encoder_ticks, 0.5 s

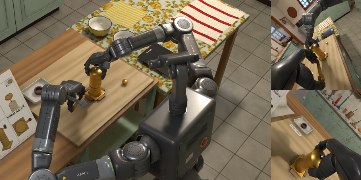R joints 112 40 -94 113 69 -72 63, 508 -102 144, 1 0 -100, 97 26 1, 47, tips 15 15 125, 24 77 126, 6 77 126, -10 42 56, -22 41 51. L joints 90 60 -52 117 113 -71 -13, 404 137 240, 6 -20 -98, -29 93 -21, 68, tips 16 -6 124, 24 -93 125, 6 -85 125, -10 -43 56, -22 -42 51. Torso joints 196. Base. Camera -418 1008 1571, 37 -58 -72, -78 -61 9
3319,2504,983,3335,2832,1226,2763,47,15,15,125,24,77,126,6,77,126,-10,42,56,-22,41,51,3070,2733,1452,3381,3330,1241,1899,68,16,-6,124,24,-93,125,6,-85,125,-10,-43,56,-22,-42,51,196,0,0,2048

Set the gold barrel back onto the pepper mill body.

3311,2504,981,3335,2825,1230,2764,32,16,33,121,23,69,125,6,67,123,-10,42,56,-21,41,52,3070,2733,1452,3380,3330,1241,1899,53,16,-22,123,21,-81,126,8,-82,125,-11,-43,56,-21,-41,51,196,0,0,2048
